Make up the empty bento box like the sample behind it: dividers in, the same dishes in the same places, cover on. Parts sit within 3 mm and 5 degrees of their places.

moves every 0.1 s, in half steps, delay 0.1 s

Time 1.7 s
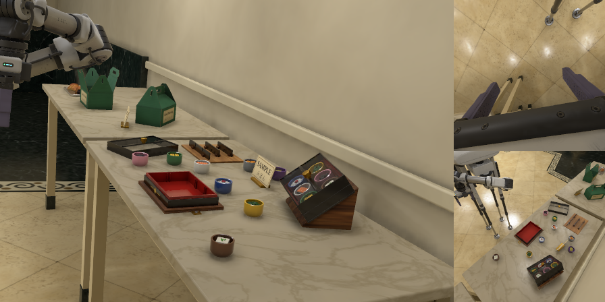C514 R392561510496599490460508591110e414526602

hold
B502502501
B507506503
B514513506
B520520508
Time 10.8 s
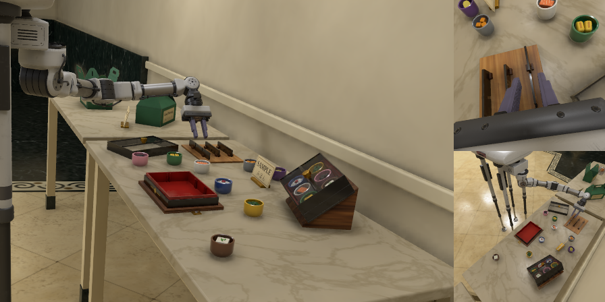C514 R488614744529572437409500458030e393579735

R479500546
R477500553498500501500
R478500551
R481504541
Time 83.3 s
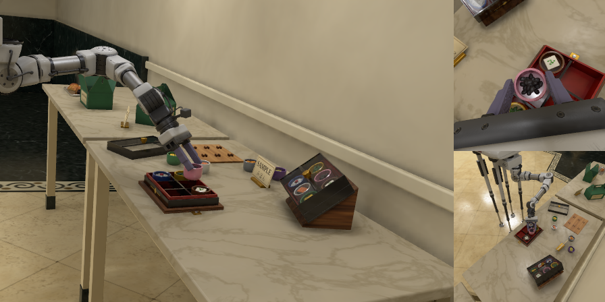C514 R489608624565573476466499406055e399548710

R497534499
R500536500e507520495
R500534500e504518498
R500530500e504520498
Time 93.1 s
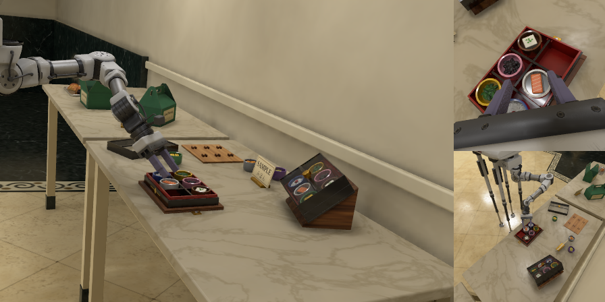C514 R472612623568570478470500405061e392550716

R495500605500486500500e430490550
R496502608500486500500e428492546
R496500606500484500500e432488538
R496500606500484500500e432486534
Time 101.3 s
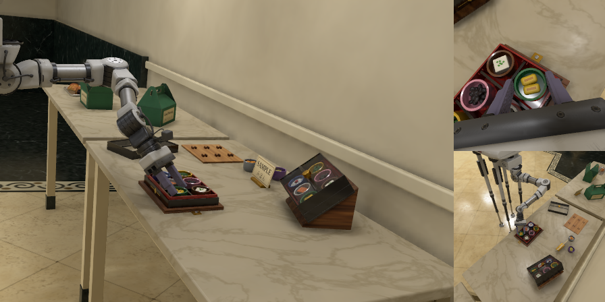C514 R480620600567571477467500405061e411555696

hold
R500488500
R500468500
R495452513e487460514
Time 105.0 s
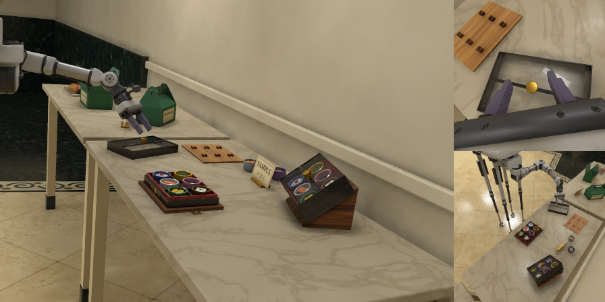C514 R437612735567571477468499405061e309556733

R500512500
R500522500501500502500
R500526500
R500526500
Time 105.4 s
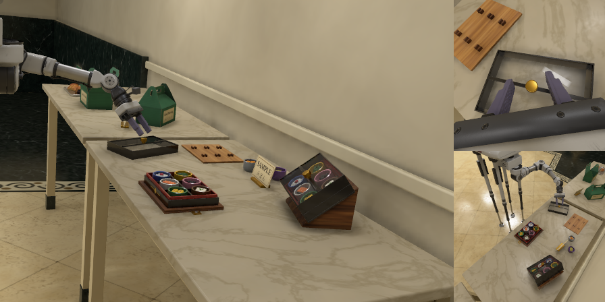C514 R437615735566572477468499405044e310558734

R500524500
R500520500
R500516500
hold
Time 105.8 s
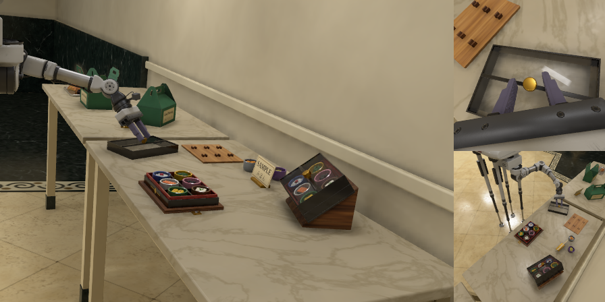C514 R437620735566572477468499405044e310560734

hold
R500500500
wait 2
R500500500500500500460
R500500500500500500460
R498500501500500500460
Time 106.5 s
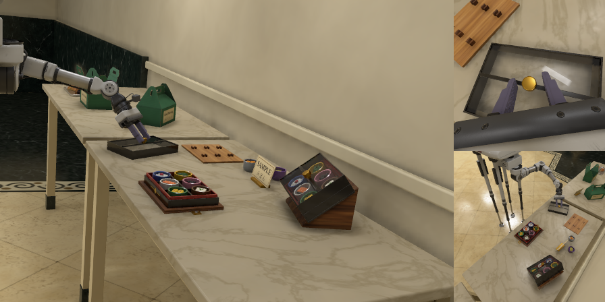C514 R437621735566572478468500405043e310560734

hold
R500500500500500500471
hold
R500488500
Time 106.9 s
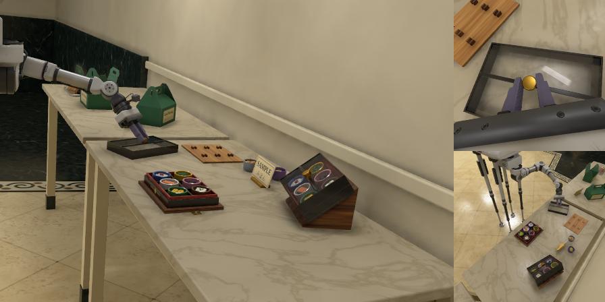C514 R437621735566572478468500405023e310560734

R500468500
R502446495
R505430487500496500500
R515434465500488500500
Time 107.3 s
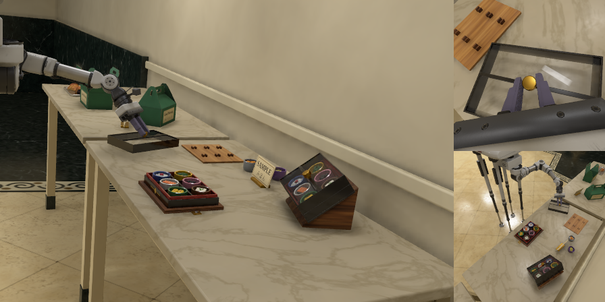C514 R437610734566572478469499405023e309554733

R528454438502480499500
R534476422502476499500
R532490423500478500500e560384483
R529498426497480499500e560428487
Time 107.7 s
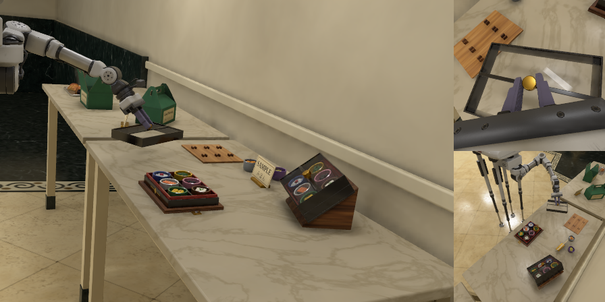C514 R444604719569572490485501401023e318530731

R530502422497478499500e544500507
R533500416498474501500e545552524
R537496414499472498500e563564525
R540496411499472498500e586552517
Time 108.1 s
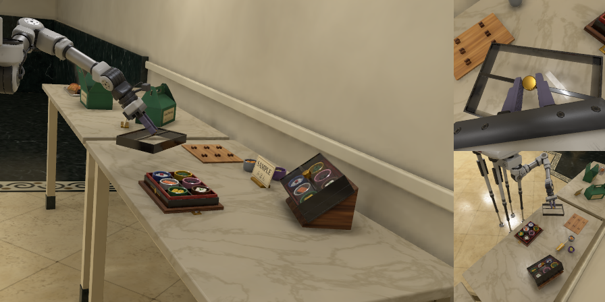C514 R450604701569572502503500400023e330536734

R538496407499470498500e609540505
R538496405499470498500e626528494
R538498405499472498500e638518477
R538500405500472500500e644512464
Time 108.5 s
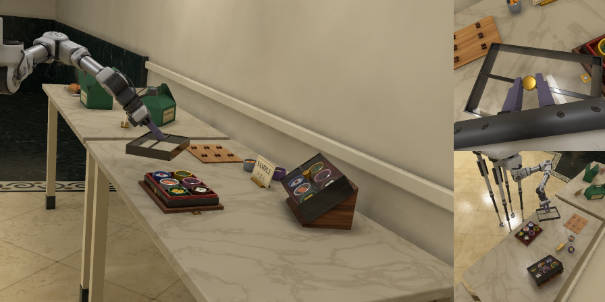C514 R459604680568572517525499403023e356542733

R538500405500472500500e645496446
R538498405500472500500e640486431
R536498406500472500500e633496419
R536500406500472500500
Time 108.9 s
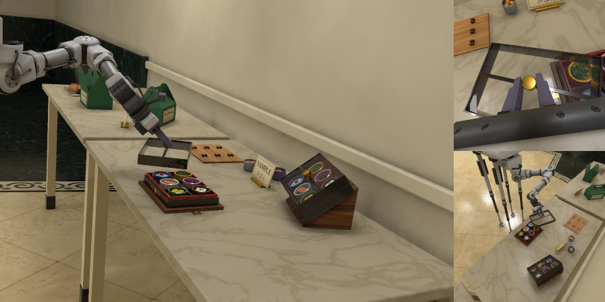C514 R467604660562572531545500411023e387542719

R535500404499472498500
R535498404499472498500
R534498407500472500500
R533500410500474500500e575506387
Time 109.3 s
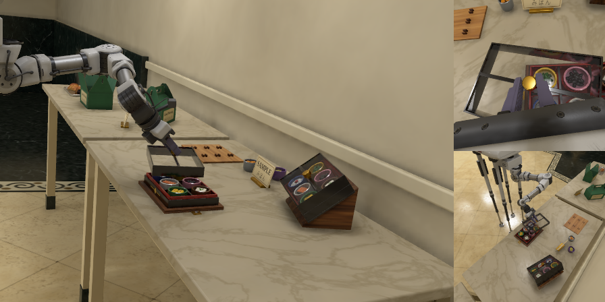C514 R474604639554572544564499423023e409546697

R529502420502478499500e556484393
R525502432501482497500e541486408
R517506449499486498500e527494432
R512512467498490501500e517500453
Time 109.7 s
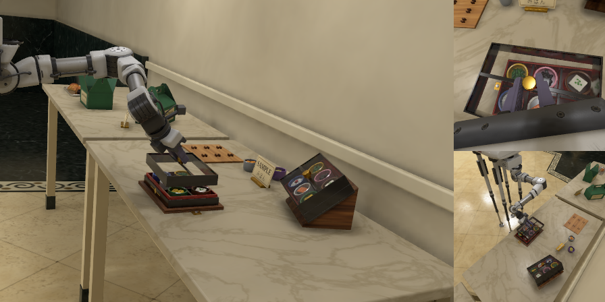C514 R479605624547571552574499433023e419544676

R507510482e509502475
Re502498490
hold
hold
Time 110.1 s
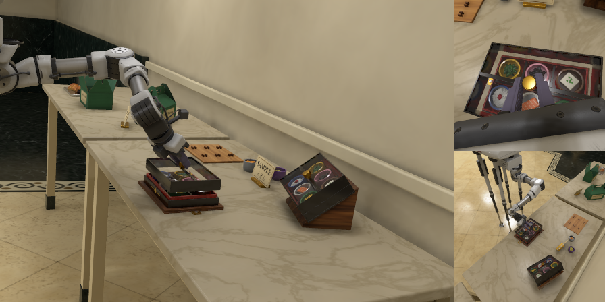C514 R480607622546572552576499435023e420544673

R500500500
R499506498
R497514499500498500500
R497516499
R499514498
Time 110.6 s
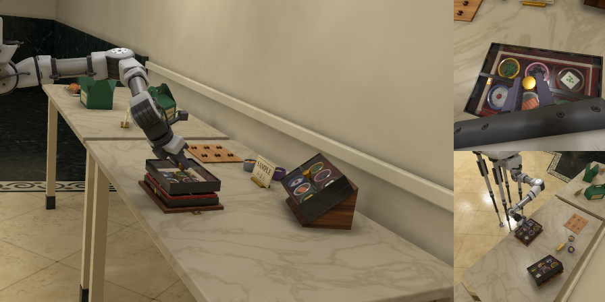C514 R480609622545572553576499435023e420545673

R500512500
R500512500
R500510500
R500508500
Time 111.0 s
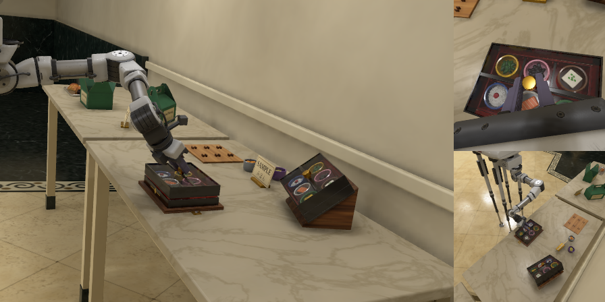C514 R480612622545572553576499435023e421547672

R500504500
hold
hold
R500502500500500500527
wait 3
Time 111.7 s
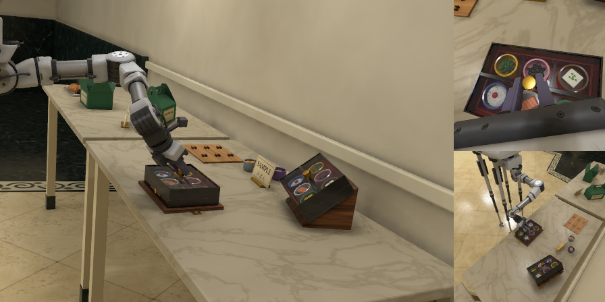C514 R480612622546572553576499435023e421547672

hold
hold
hold
hold
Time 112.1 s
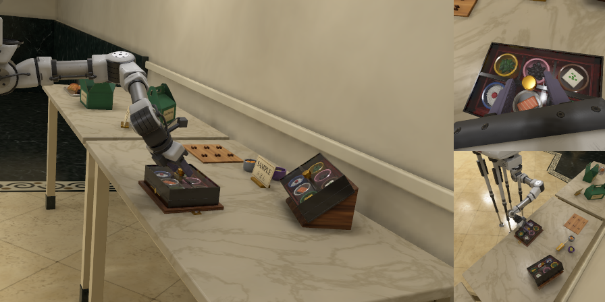C514 R480613622546572553576499435050e421547672

R500488500
R500468500
R497448497
R492432491
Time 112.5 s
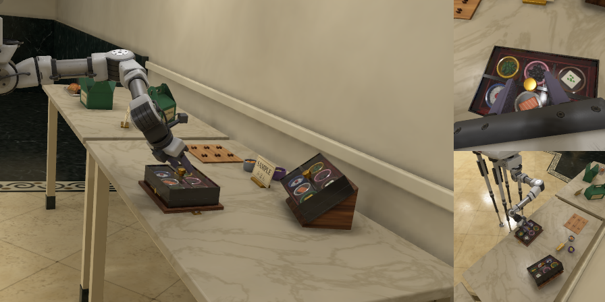C514 R480606621546572552576499435050e420544673

R482426477e492446486
R468428461e492434471
R462438453e495450467
R464452457e498470470
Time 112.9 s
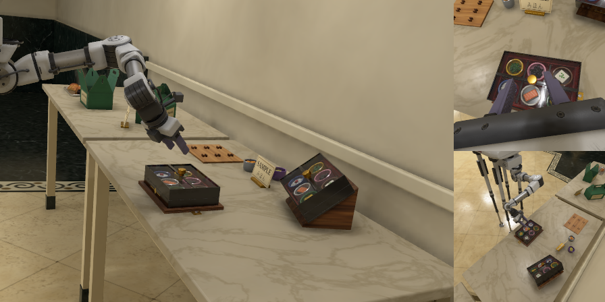C514 R474591614546572552576499435050e418532668

R472466466
R481474476
R487484484
hold
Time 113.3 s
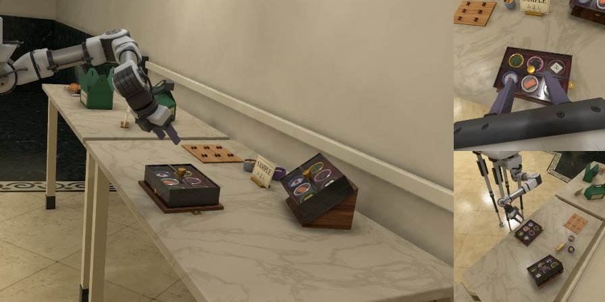C514 R469585608546572552576499435050e418529664

R499500498
R500500500
hold
hold
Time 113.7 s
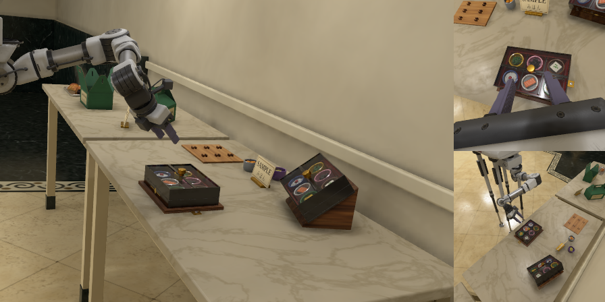C514 R469585608546572553576499435050e418529664

hold
hold
hold
hold
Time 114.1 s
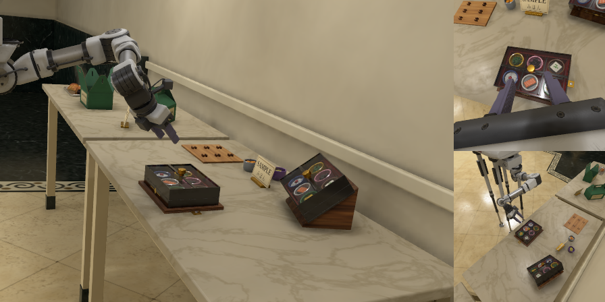C514 R469585608546572553576499435050e418529664

done
